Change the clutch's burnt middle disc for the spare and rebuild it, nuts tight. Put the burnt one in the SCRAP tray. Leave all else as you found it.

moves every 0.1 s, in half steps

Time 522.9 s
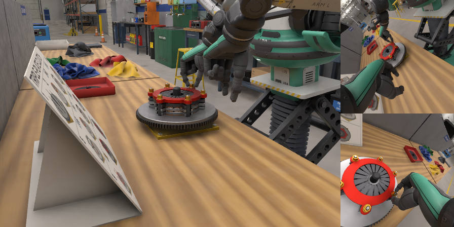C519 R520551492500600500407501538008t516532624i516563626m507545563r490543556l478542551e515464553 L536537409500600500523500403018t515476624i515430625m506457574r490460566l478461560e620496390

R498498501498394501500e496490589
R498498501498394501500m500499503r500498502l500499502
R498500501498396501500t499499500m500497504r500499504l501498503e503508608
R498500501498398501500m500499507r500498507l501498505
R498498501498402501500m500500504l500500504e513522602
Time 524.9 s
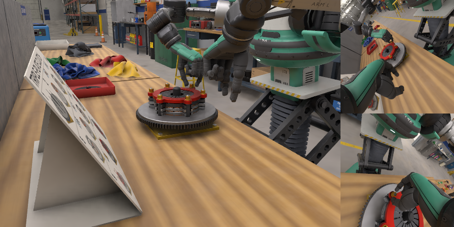C519 R520551492500600500599500484009t515530624i516564625m506543574r490540566l479539559e505494574 L536537409500600499523499403018t515476624i515430625m506457574r490460566l478461560e620496390

R503500501501392502500e497488403
R503500501499392503500e504480411
R501502502499392503500
R500500500500392504500e513470429
R500500500500392504500e520444437
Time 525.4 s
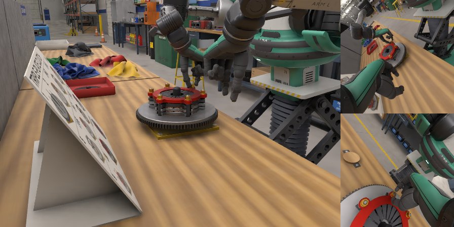C519 R520551492501600499567500574009t515530624i516564625m506543574r490540566l479539559e506491552 L536537409500600499523499403018t515476624i515430625m506457574r490460566l478461560e620496390

R499498503500408504500e519446455
R499500503502448504500
hold
hold
hold
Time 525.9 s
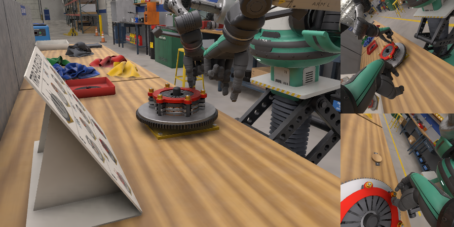C519 R520551492500600500531500595009t515530624i516564625m506543574r490540566l479539559e509484546 L536537409500600500523499403018t515476624i515430625m506457574r490460566l478461560e620496390

hold
Ri500498500
R501500502500502500500t500504500i500495500
R499500503500504500500i500495500
R498500501500506500500i500495500
R500498500500514500500t500499500i501495500
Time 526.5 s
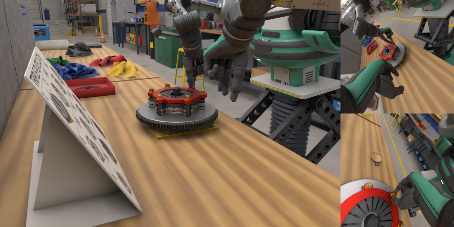C519 R520551492500600500533500594004t515533624i516560626m506543574r490540566l479539559e508484547 L536537409500600500523500403018t515476624i515430625m506457574r490460566l478461560e620496390

R500498500500528500500t500498500i500496500e498500508
R500500500500560500500t500505499i500495498m500500499
R497500499500592500500t501511497i501490496m500500497r500500497l500500498e490508540
R497500499500606500500t501515496i502486494l501500497
R497498499500608500500t502513496m500500497r500500497e491502571
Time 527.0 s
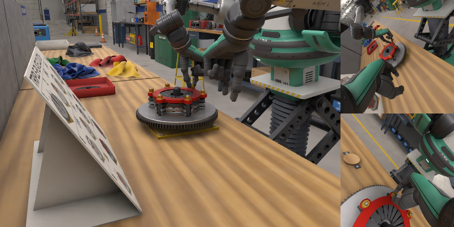C519 R520551492499600500582501558002t514535624i516558625m507543572r490540564l479539558e507486555 L536537409500600500523500403018t515476624i515430625m506457574r490460566l478461560e620496390

R498498501499608498500i502485494m500500497r500500497l501501497e495496583
R498498501499608498500m500500497r500500497
R498498501500608500500m500500497r500500497l500500498e507494595
R498498501500608500500i503486495m500500497r500500497l500500498e515482594
R498498501500606500500
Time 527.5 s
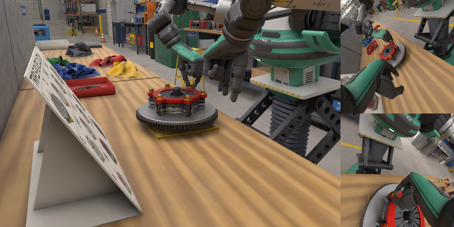C519 R520551492499600501593501463001t514535624i516558625m507544568r490540560l479540554e507484577 L536537409500600500523500403018t515476624i515430625m506457574r490460566l478461560e620496390

R498496501498602501500m500500497r500501498l500501498e528472580
R498498501498596501500
R499498503498590501500t503512496m500500497r500501498l500501498
R499498503498582501500e528466539
R501496502498576501500e526462527
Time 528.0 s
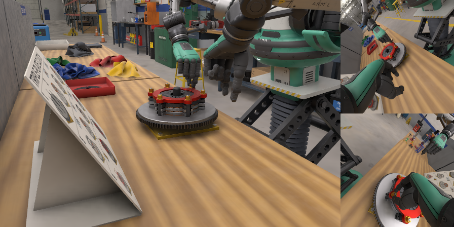C519 R520551492500600501532501405001t515535624i517558626m507544564r491541557l478541551e514475593 L536537409500600500523500403018t515476624i515430625m506457574r490460566l478461560e620496390

R503496501500568500500m500501499r499502499l500501499
R503498501500562500500e522446490
R503498501501560502500e511474494
R503498501501562502500e495514503
R503498501501568502500t505512496r500501500e484528495
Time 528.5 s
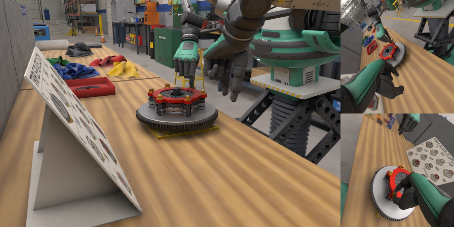C519 R520551492501600501473501404002t514535624i517558626m507545563r490542556l478542551e518469593 L536537409500600500523500403018t515476624i515430625m506457574r490460566l478461560e620496390

R503498501501574502500
R503498501501580502500
R504498500501584502500e484484429
R504498500503590501500
R504498498503596501500e488478392
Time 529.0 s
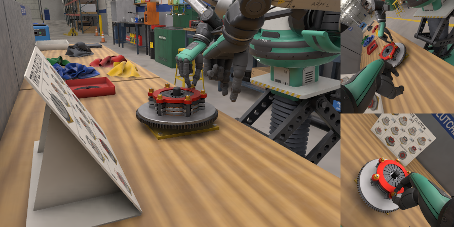C519 R519551492501600500415501448002t515535624i517558626m507545563r490543556l478542550e513469580 L536537409500600499523499403018t515476624i515430625m506457574r490460566l478461560e620496390

R504500498503600501500
R504498498503602501500e498496389
R504498498504606500500e506496394
R504498498504608500500e512498402
R504498498503608501500
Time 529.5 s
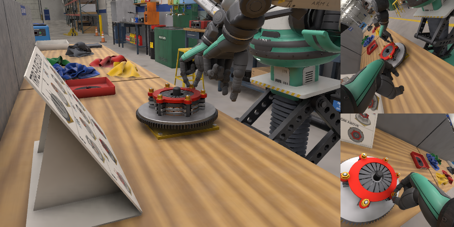C519 R519551493501600499408501540002t515535624i517558626m507545563r490543556l478542550e513467554 L536537409500600499523499403018t515476624i515430625m506457574r490460566l478461560e620496390

R504500498503608501500e505520438
R504500498504588500500t505512496
R504498498502546499500
R502498499
hold
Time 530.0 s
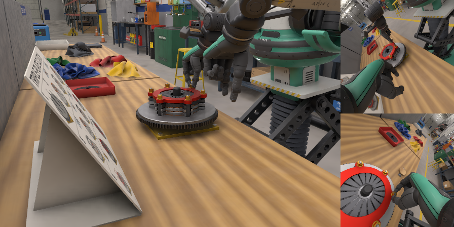C519 R520551493500600499447501585002t517535624i517558626m507545563r490543556l478542550e514470545 L536537409500600499523499403018t515476624i515430625m506457574r490460566l478461560e620496390

R501498497502500499500
hold
hold
R500498500500498500500t502507498i500492497
R500498500500494500500t500501500i500499500
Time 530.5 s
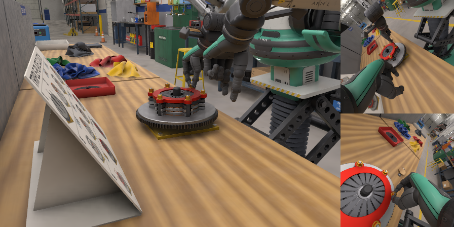C519 R520551493500600500447500585002t517535624i517558626m507545563r490543556l478542550e514470545 L536537409500600499523499403018t515476624i515430625m506457574r490460566l478461560e620496390

R502498499500486500500t500499500i500501500
R502498499500472500500t500499500i500502500
R500500500498440501500t500498500i500502500
R501500502498410501500t500497500i500502500e500480541
R501498502498396501500t500498500
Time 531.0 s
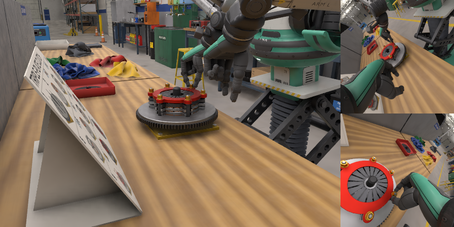C519 R520551492500600499417501555007t517532624i517562626m507545563r490543556l478542550e513468550 L536537409500600500523500403018t515476624i515430625m506457574r490460566l478461560e620496390

R498498501500392500500i500501499e498482574
R498498501500394500500
R498498501498394501500i500501500m500499502r500499502l500499501e501496602
R498500501497396499500t499499500i499501500m500499506r500497503l500499503
R498500501497398499500m500498507r500498506l501498506e509520612
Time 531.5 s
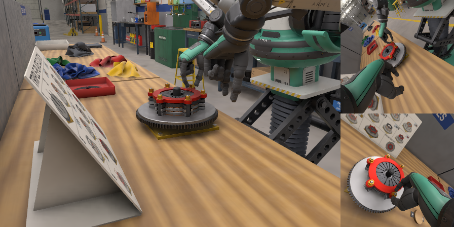C519 R520551492501600501408501462008t517531624i517563626m507544565r490542558l478541552e513466574 L536537409500600500523500403018t515476624i515430625m506457574r490460566l478461560e620496390

R498498501497402499500m500499507r500500505l501499504
R498498501498404501500i499500500m500500505r500500504e517522589
R498500501497412499500m499501504l500500502e519512563
R497500499497420499500r500500502
R497498499497426499500r500500502
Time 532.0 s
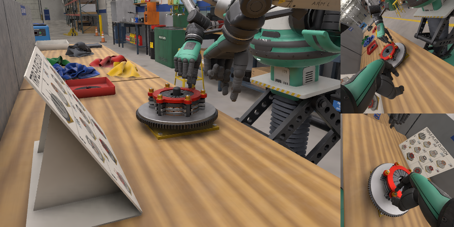C519 R520551493500600501468501405008t516531624i515564625m506543573r490541563l478540557e517470593 L536537409500600500523500403018t515476624i515430625m506457574r490460566l478461560e620496390

R496498497497432499500t499499501r500500502l500500502e495532521
R495498498499436498500m500500501e483566523
R497500499499430498500r500499501e474596515
R498500501499420498500l501499501e474590498
R498502501499412498500
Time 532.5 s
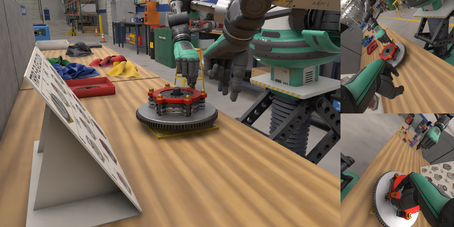C519 R519551492500600501532501405010t515529625i515564625m506543574r490540566l478540559e513486596 L536537409500600499523499403018t515476624i515430625m506457574r490460566l478461560e620496390

R501502497499404498500
R503500496498398501500
R504500498498396501500e473518419
R502500499500394500500
R502500499500392500500e482506398
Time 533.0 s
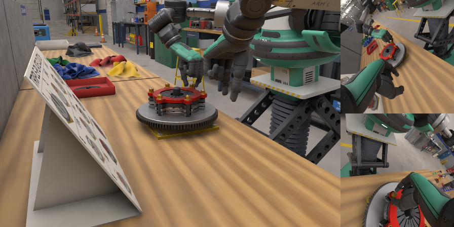C519 R520551492500600500595500469010t515529625i515564625m506543574r490540566l479539559e506494578 L536537409500600499523499403018t515476624i515430625m506457574r490460566l478461560e620496390

R502502499501392502500
R502500499501392502500e498486405
R503500501501392502500
R503500501500392504500e508480420
R501500502500392504500e514460430
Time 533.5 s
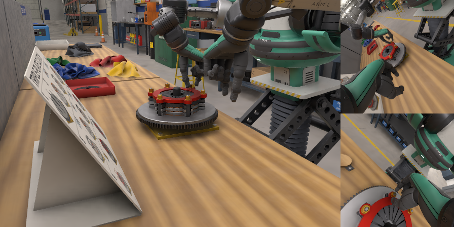C519 R520551492501600499578500562010t515529625i515564625m506543574r490540566l479539559e505493555 L536537409500600499523499403018t515476624i515430625m506457574r490460566l478461560e620496390

R499500503500392504500e521438438
R499500503502414504500
R499500503501456502500e508478482
R498500501
hold
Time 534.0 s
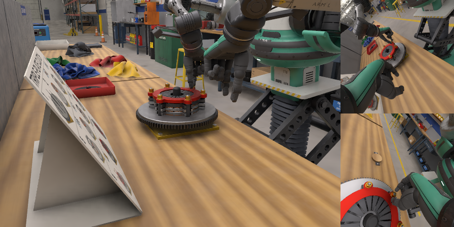C519 R520551492500600499530500595010t515529625i515564625m506543574r490540566l479539559e508484547 L536537409500600500523500403018t515476624i515430625m506457574r490460566l478461560e620496390

hold
hold
R500500500501502502500t500504500i500497500
Rt500507500i500495500
R498500501500504500500i500495500
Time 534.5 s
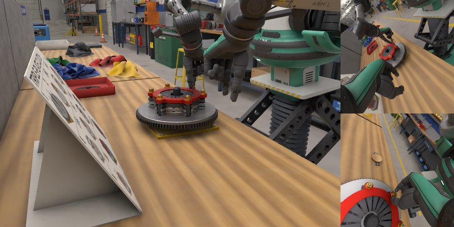C519 R520551492500600500531500595005t515532625i515561626m506543574r490540566l479539559e509484547 L536537409500600500523500403018t515476624i515430625m506457574r490460566l478461560e620496390

R501500502500506500500t500506500i501495500
R501500502500514500500t500501499
R500500500500528500500t501508497i501495498m500500499
R498500501500558500500t501513495i501490496m500500497r500500498l500500498e494506522
R498500501500584500500t502517494i502486494r500500497
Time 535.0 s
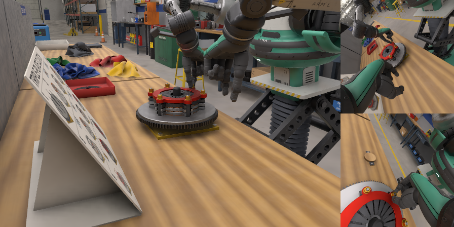C519 R520551492499600500553500585002t514535624i516558625m506543573r490540565l479539559e508485549 L536537409500600500523500403018t515476624i515430625m506457574r490460566l478461560e620496390

R498498501500598500500m500500497l501500497e490506556
R498498501500602500500t504516495i502487495m500500497r500500497
R498498501500602500500m500500497r500500497l501501497e495496574
R498498501499602498500m500500497
R498496501499602498500t505515495m500500497r500500497l500500498e504492587
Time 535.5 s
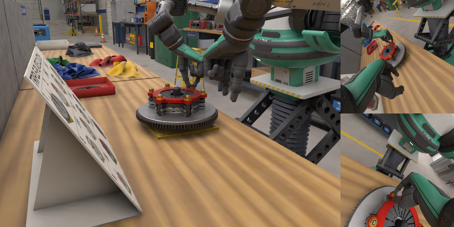C519 R520551492499600501600501509000t513536624i516558625m506544569r490540561l479540555e506486566 L536537409500600500523500403018t515476624i515430625m506457574r490460566l478461560e620496390

R498496501499600498500m500500497l500500498
R499496503500598500500m500500497r500501497l500500498e516488587
R499498503500598500500e521480580
R500496500500594500500m500500497l500501498
R501496502498590501500e530464559
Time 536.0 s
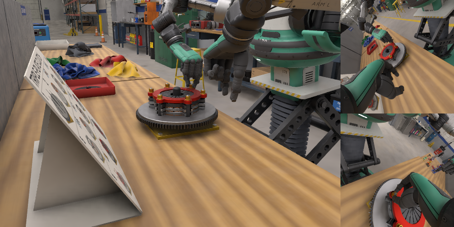C519 R520551492500600502570501428000t514536624i516559625m506544565r490541558l479540552e510482587 L536537409500600500523500403018t515476624i515430625m506457574r490460566l478461560e620496390

R501498502498584501500m500501498r499501499
R501496502498578501500e528460535
R501496502498572501500e523472529
R503496501500568500500r500502499l500501500e515482519
R502496499500566500500e507496512
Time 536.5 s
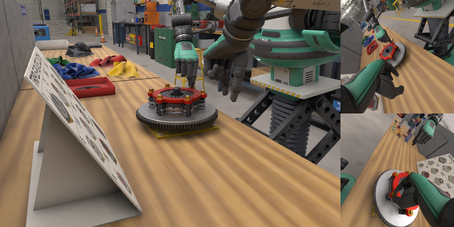C519 R520551492501600501506501400001t514536624i516559625m506545563r490542557l478541551e516474595 L536537409500600500523500403018t515476624i515430625m506457574r490460566l478461560e620496390

R500498500500562500500e499516510
R500496500498542501500
hold
hold
R502498499501500502500
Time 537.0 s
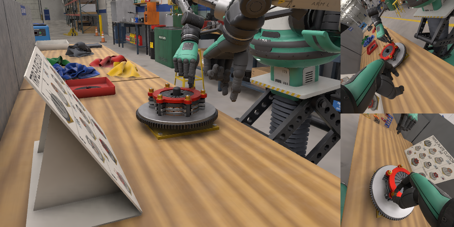C519 R519551492501600500476500403001t515536624i516559625m506545563r490543556l478542551e516476596 L536537409500600499523499403018t515476624i515430625m506457574r490460566l478461560e620496390

hold
hold
R502496499500508500500
R502496499500516500500t504516495i503485495
R502498499500528500500
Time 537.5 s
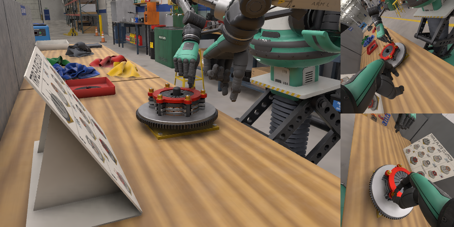C519 R520551492500600500470500404001t514536624i516558625m506545563r490543556l478542551e516476596 L536537409500600499523499403018t515476624i515430625m506457574r490460566l478461560e620496390

R502498499500538500500
R503498501500546500500
R503498501500550500500
R502498499503552501500
R502498499503552501500e488482449
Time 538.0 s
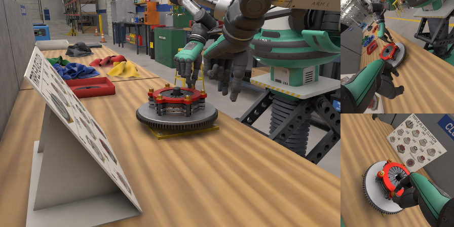C519 R519551492501600500435500424001t514536624i517558626m506545563r490543556l478542551e513475590 L536537409500600499523499403018t515476624i515430625m506457574r490460566l478461560e620496390

R502498499500552500500
R502498499500554500500t506516494i501485494
R502498499502554499500
R502498499503552501500e494484435
R502498499503552501500
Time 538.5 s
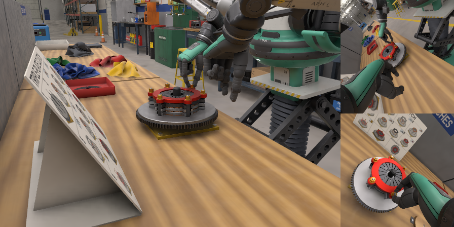C519 R520551493501600500407500463001t515536624i516558625m506545563r490543556l478542551e511472575 L536537409500600499523499403018t515476624i515430625m506457574r490460566l478461560e620496390

R502498499502552499500
R502498499500552500500
R502498499501554502500e499498444
R502498499503554501500
R502498499502552499500
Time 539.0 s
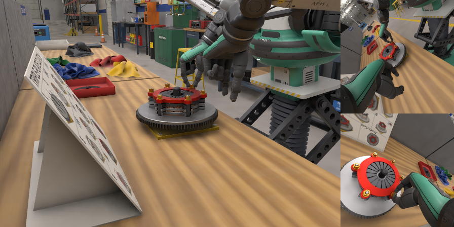C519 R520551492500600499401500510001t514536624i516558625m506545563r490543556l478542551e510472561 L536537409500600499523499403018t515476624i515430625m506457574r490460566l478461560e620496390

R502498499502552499500
R503498501502554499500e503504460
R503498501502554499500
R503498501502552499500e511492462
R502498499500552500500e515484462
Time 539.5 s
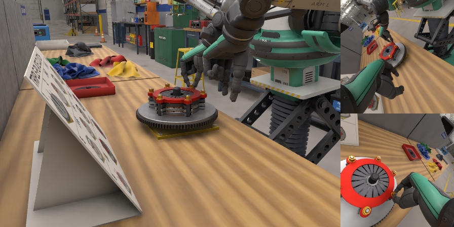C519 R520551493500600500416501555000t514536624i516558625m506545563r490543556l478542551e511473551 L536537409500600499523499403018t515476624i515430625m506457574r490460566l478461560e620496390

R500498496500554500500
R498498496500554500500
R498498496502550499500t508514495
R498498496502530499500
R496498497500512500500
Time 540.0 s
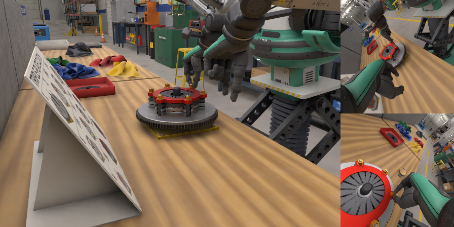C519 R520551493500600500446500584000t512537624i516557625m506545563r490543556l478542551e512474546 L536537409500600499523499403018t515476624i515430625m506457574r490460566l478461560e620496390

R496498497t510514496
R500500500500500500500
hold
hold
hold
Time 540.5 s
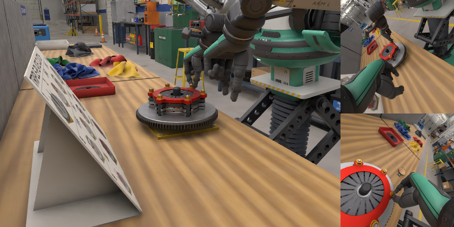C519 R521551493500600500446500584000t514538624i516557625m506545563r490543556l478542551e512474546 L536537409500600499523499403018t515476624i515430625m506457574r490460566l478461560e620496390

hold
R499500498
hold
R497500499
hold
